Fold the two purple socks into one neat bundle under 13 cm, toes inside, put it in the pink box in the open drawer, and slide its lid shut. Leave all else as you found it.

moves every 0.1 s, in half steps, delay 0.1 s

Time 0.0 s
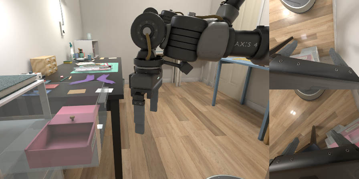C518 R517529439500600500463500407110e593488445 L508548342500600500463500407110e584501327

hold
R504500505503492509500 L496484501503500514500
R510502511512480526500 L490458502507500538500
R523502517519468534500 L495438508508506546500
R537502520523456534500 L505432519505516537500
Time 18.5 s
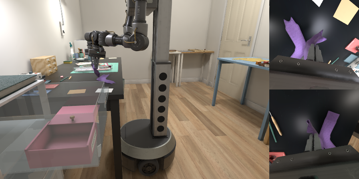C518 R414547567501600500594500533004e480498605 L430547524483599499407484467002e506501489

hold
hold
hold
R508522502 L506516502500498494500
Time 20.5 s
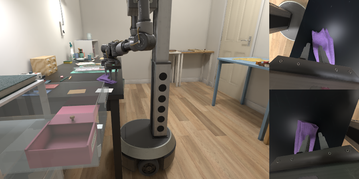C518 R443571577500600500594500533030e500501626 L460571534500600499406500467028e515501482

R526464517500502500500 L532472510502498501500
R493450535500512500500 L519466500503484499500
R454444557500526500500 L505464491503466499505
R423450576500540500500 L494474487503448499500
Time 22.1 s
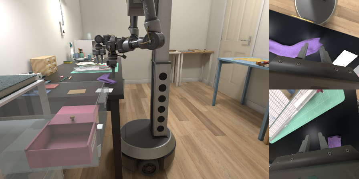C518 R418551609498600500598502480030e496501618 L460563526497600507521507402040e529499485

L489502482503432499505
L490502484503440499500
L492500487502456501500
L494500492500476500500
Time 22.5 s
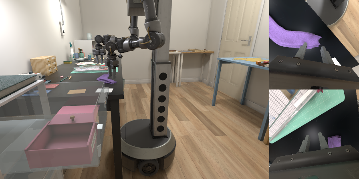C518 R418551609497600500598502480030e496501618 L458563523495600507563508422048e529499487

hold
hold
L500500500
hold
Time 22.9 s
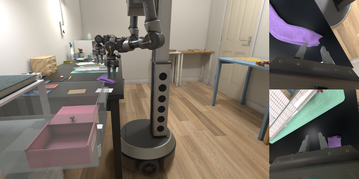C518 R418551609497600500598502480030e496501618 L457563522494600506571508430048e529499487

L508508501500498500500
L520522502500496500500
L525536502500494500500
L515544500
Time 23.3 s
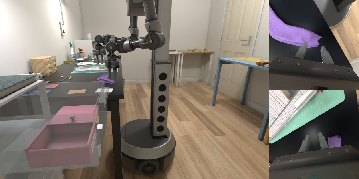C518 R418552609498600500598502480030e496501618 L459565522494600506572508431048e531499488

R500500500 L506542502
L502532501
L499518502500500500484
L494508504
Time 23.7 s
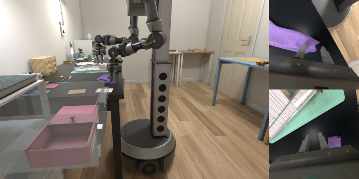C518 R418552609497600500598502480030e496501618 L461573522494600506573508432048e534498496

L491504508501502503471
L489504509
L491504508500500500491
L491504510499500497492
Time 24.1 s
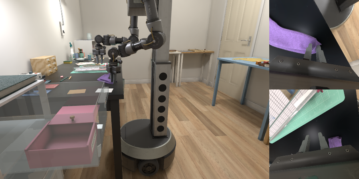C518 R418552609497600500598502480030e496501618 L459573523493600506572509431015e533498497

L493504508
L494504506500500500495
L494504504
hold
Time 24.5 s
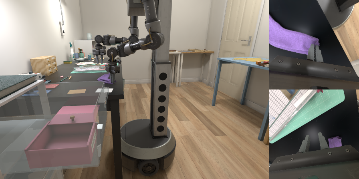C518 R418551609497600500598502480030e496501618 L458573525494600506572509431003e531499497

hold
hold
L494494504500502500500
L488476511497506501500
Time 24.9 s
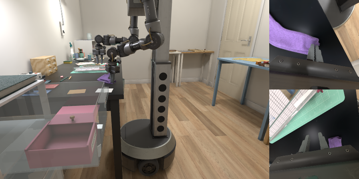C518 R418551609497600500598502480030e496501618 L458573525493600506572509432003e531499497

L480458517497508503500
L476448522497510503500
L469448532497516503500
L461454542494522506500
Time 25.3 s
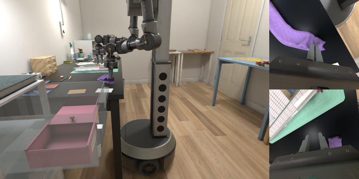C518 R418551609497600500598502480030e496501618 L454565529491600505568509427003e524500489

L452464552491526508500
L447474559491530510500
L450486564493530508500
L460498565493528508500
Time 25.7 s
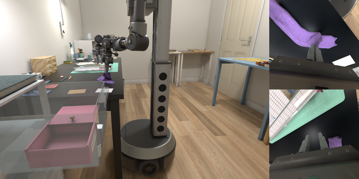C518 R418552609498600500598502480030e496501618 L443558541485599500551508414003e501501485

L469512564493526508500
L476522562493526510500
L480528556495522509500
L485530546496518507500
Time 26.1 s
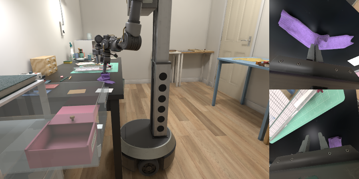C518 R418551609497600500598502480030e496501618 L438561552480598498536506407003e495501492

L489530534499512504500
L493530523
L496524518500502500515
L495512515
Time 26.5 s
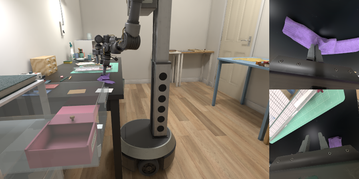C518 R418552609497600500598502480030e496501618 L436568558478597498530505405003e493500499

L494504517500500500533
L494500519
L493500523
L490498532
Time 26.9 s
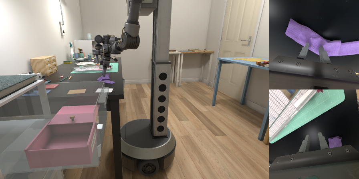C518 R418552609498600500598502480030e496501618 L434569562478597498530505405036e492500504

L491488535
L491470533
L492452512500506500500
L492442479499518497500
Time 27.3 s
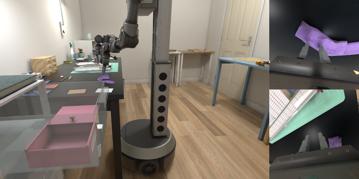C518 R418552609497600500598502480030e496501618 L432565568478597498529505405036e489498509

R504502495499508502500 L494450435497538495500
R509504484498524508500 L490468394494558492500
R519508475496542507500 L490484367492570491500
R527512469493558502500 L489490358492576491500
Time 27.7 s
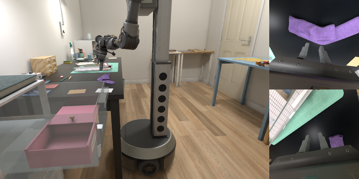C518 R419552608495600499595505470030e497502619 L431556554482598502500502400036e490500498

R530516466492566498500 L491490358492576491500
R533518464494568494500 L489492358490574491500
R533516464495568490506 L489492358490574493500
R533516462493570489500 L490492356489576494500
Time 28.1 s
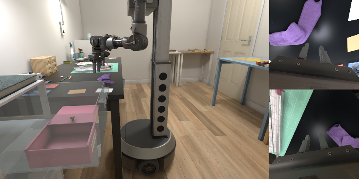C518 R425555601496600497573501431030e502501620 L429554526489599504450499413036e505502493

R532516460495570490500 L492492357489576494500
R534516459496570492500 L489490358489574496500
R531516462496570494500 L489492377491566495500
R531516464495570496500 L493494405493550489500
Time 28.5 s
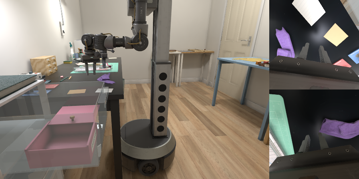C518 R432559593500600494532495405030e505501620 L427552497494600502414496450036e507501497

R528514465495564496504 L496496440495532488500
R523512474496550499500 L497498472498516493500
R514508482498534499500 L498498493
R507504492
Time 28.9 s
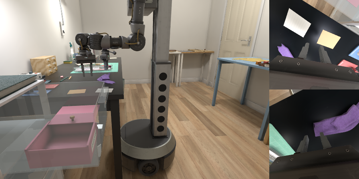C518 R437561586499600492492491401040e509501619 L426552486500600501405500468036e501501498

hold
hold
hold
R496496505500490500500 L508504509501482504500
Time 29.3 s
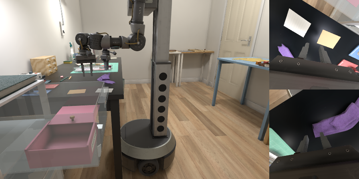C518 R437562586499600492488492401040e509501619 L426551487500600500405500468036e501501498

R490494511500478500500 L519508521501464509500
R485490520502464501500 L529510533503446509500
R482490524501456503500 L533512540504436506500
R478488529503450503500 L536514543506430502500
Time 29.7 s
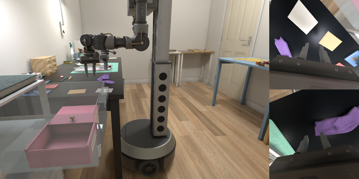C518 R435560589500600492505492400040e508501619 L430553491495600501417497444036e508501497

R476488530503446503500 L538514544508430496506
R473486531503444503500 L541514543507430492500
R476488530503444505500 L540514545507428492500
R473488531504444508500 L540514545506428494500
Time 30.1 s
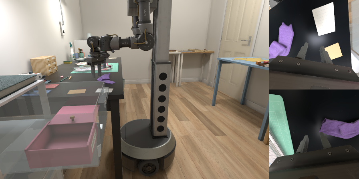C518 R430558594500600494542494409040e505501619 L438556500497600503454502411042e516501496

R473486531506444508500 L538514544506430496500
R473486531506444508500 L538514544505428497500
R473486531506444508500 L539514542503428499500
R474488529504446506500 L537512541504430499500
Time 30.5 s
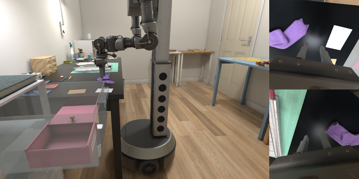C518 R425555601497600497573500432040e503501620 L446559509498600505502506400042e523500495

R474486529504446506500 L539514542504430499506
R476488528506448502500 L536514543504428499500
R479488525506454500500e480500504 L536514539503432499500
R485492520506462496500e479500501 L531512535504442499500
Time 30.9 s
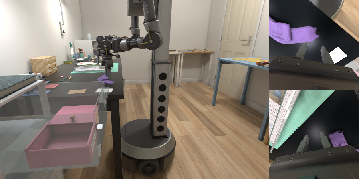C518 R419552607495600499594504467040e499502619 L454562518495600506554508416048e528499488

R488494517504470495500e478498497 L525508527503454499500
R493496508501484496500e487498496 L513504517503474499500
R497498501501494498500
R500500500
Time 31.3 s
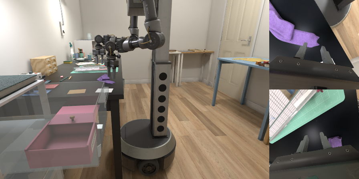C518 R418552609498600500598502480040e496501618 L457563522494600506571509430048e529499487

hold
hold
L506518502500498500500
L509536505500496500500
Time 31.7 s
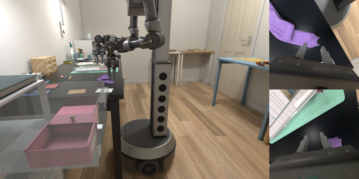C518 R418552609498600500598502480040e496501619 L457563522494600506571509430048e530499488

L513546506500494500500
L513544506499494502500
L507534504
L501522503500498500484
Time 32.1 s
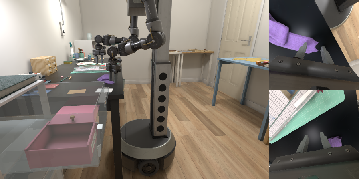C518 R418552609498600500598502480040e496501619 L459572523493600506573509432048e532498494

L497512503
L494506504500500500468
L489506509
L482504515501500503467
